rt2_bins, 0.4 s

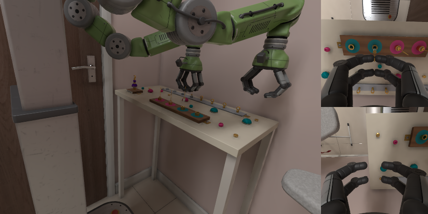R 455 -339 135, 0 0 -100, 0 100 0, 28, tips 18 -22 131, 18 22 130, -18 22 130, -18 -22 130. L 405 -70 93, 0 0 -100, 1 100 0, 0, tips 18 7 130, 18 -8 130, -18 -7 130, -18 7 130. Base. Camera -159 -523 257, 63 70 -32, 76 -65 7

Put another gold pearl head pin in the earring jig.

0 128 128 128 128 128 128 198 128 128 128 128 128 128 128 128 128 128 128 128 127 128 112 128 128 128 255 128 128 128 128 128 128 128 128 128 128 128 128 128 128 128
